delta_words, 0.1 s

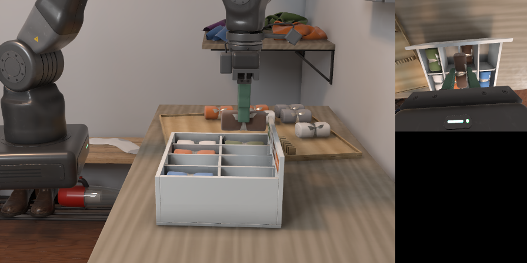R 86 246 971, 0 100 0, -5 0 -100, 28. Base. Camera 419, 0 28 96, 100 0 0

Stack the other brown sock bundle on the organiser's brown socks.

R right 6 up 2 near 25 cw 1 close 13 B500500500
